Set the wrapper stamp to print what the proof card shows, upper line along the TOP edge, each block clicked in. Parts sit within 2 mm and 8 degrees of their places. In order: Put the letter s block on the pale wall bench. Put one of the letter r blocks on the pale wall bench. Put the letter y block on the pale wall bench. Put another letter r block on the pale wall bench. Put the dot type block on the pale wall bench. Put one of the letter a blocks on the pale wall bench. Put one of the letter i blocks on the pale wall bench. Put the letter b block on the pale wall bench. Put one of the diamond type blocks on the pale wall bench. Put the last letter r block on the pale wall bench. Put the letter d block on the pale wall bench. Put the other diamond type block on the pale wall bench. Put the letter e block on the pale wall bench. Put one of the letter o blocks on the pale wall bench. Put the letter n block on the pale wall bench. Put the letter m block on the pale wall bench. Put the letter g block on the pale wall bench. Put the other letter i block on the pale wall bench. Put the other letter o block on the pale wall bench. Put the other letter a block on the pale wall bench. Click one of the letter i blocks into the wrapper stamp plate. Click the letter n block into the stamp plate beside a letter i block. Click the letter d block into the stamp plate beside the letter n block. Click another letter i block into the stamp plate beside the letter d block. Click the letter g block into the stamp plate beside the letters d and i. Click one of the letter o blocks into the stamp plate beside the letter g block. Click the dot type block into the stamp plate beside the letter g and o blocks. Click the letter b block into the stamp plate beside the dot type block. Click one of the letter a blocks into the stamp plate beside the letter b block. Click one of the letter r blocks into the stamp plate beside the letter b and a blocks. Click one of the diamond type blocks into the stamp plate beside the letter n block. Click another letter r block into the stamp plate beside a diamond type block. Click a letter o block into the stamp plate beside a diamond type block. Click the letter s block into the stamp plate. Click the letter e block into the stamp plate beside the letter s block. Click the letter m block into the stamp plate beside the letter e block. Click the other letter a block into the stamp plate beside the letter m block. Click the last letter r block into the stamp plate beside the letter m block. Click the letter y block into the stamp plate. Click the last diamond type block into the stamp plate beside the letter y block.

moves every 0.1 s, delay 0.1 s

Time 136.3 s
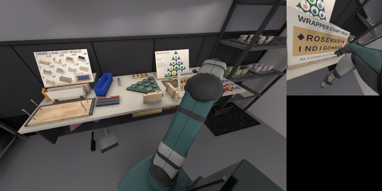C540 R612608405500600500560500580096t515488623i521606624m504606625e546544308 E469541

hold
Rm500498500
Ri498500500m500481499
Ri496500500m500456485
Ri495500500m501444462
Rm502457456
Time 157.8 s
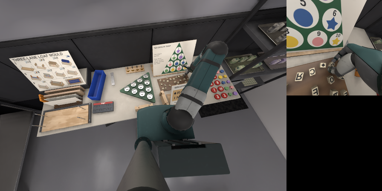C568 R610717397480596483558526577011t515527624i516562624m506543574e583585338 E497568

Rt500498501i499509502
Rt501501500i499509502
R500503500i498510502
Ri498511502
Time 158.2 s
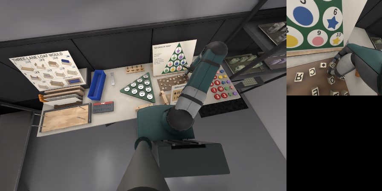C568 R611717397480597483558526577013t515525625i516562624m506544574e584586339 E497568

Rt500501500i498512502
Rt500506500i499503502
Ri500500502
Rt500506500i500499501
Rt500502499i500501500
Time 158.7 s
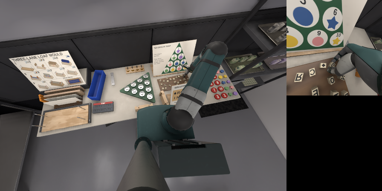C568 R611717397480597483558525578008t515529625i516561625m506544574e584586339 E497568

Rt500506498i500498499m500500499
Rt501510497i501494498m500500497
R499501498t501511497i501492498
R499492498m500500497
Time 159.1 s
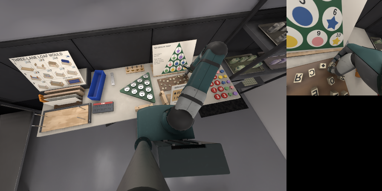C568 R611717397480597483558525577006t516531624i516560625m506544572e584585339 E497568

R497481498m500500497
R487474496i501490497m500500497
R473474491500499501500m500500497
R460482487500498502500
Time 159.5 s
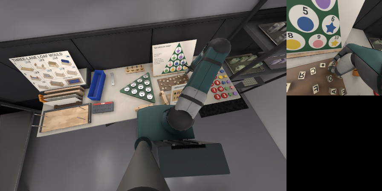C568 R605707395479596483557526578005t516532624i516561625m507544569e580575336 E497568

R452490485501498502500t500509498m500500497
R449495485501498502500
R448497485500497503500
R447498485500496503500m500500497
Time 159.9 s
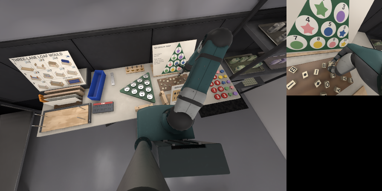C568 R586704388477596484554526580005t515532624i516560625m507544566e570567336 E497568

R447498485500496502500
R447498485500495503500
R446498486500495503500
R446498486500494503500
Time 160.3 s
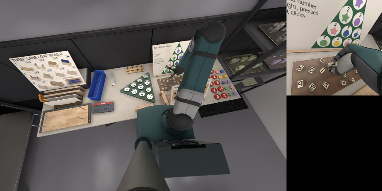C568 R561703380475595483547528584005t515532624i516560625m507544563e558562336 E497568

R446498485500494503500
R446498485499494503500
R446497485499493503500
R446497485499493503500
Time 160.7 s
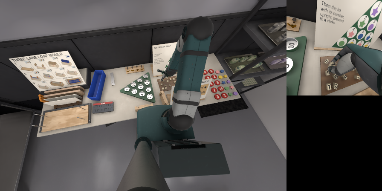C568 R541702374473594480538530588005t515532624i516560625m507544563e545559336 E497568

R445497485499492503500
R445497485499492503500
R445497485499492503500
R445497484499492503500
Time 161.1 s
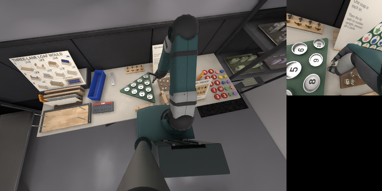C568 R516701366473593475525532591005t515532624i516560625m507544563e531558333 E497568

R445497484498492503500
R445497484498493503500
R445497484498493503500
R445498483498493502500
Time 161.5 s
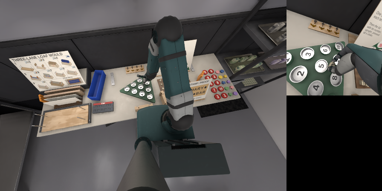C568 R494700359472591469513535593005t515532624i516560625m507544563e517557328 E497568

R445498483498493502500
R446499483498494502500
R446500482498495502500
R446501482498496502500
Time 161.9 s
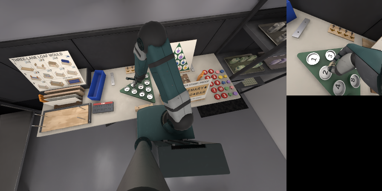C568 R474699352473589464504538592005t515532624i516560625m507544563e504558322 E497568

R446503482498497502500
R447505481497497502500
R448507481497498502500
R451512481498499502500
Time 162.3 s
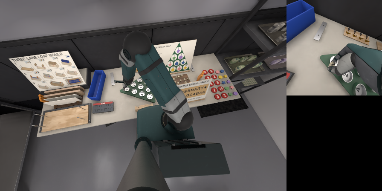C568 R451701344473587459499542591005t515532624i516560625m507544563e492563316 E497568

R455516482498500502500
R465520486498500502500
R476522490
R487521494
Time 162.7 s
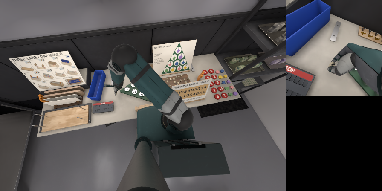C568 R434709337471585456497545589005t515532624i516560625m507544563e482573313 E497568

R496519498500501501500
R500515500
R501511500
R501508500
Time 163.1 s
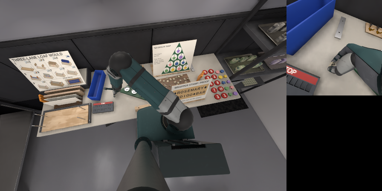C568 R432716336470585456497546589005t515532624i516560625m507544563e479579314 E497568

R500506500
hold
hold
hold
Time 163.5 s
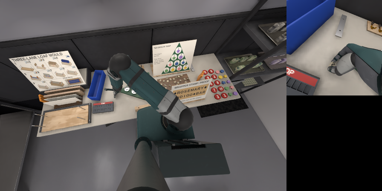C568 R432718336470585456497546589005t515532624i516560625m507544563e479580314 E497568

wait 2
Rt501504499i501495498
Rt500499500i500499500
Rt500498500i500502500
Rt500496500i500504500
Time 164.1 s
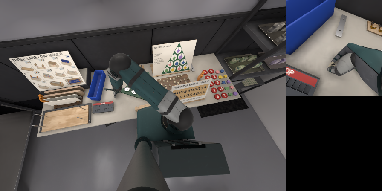C568 R432718336470585456497546589008t515530624i515562625m507544563e479580314 E497568

Rt500492500i500509500m500500502
Ri500509500m500498504
Ri499508500m500499507
Ri499508501m500499507
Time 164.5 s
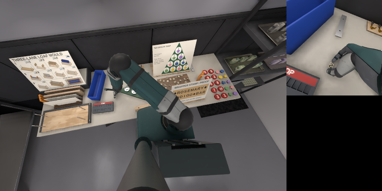C568 R432718336470585456497545589017t515523624i516567624m507542567e479580314 E497568

Ri499508501m500501506
Ri499508501
R500496500i499509501
R500487501i499509501m499500502
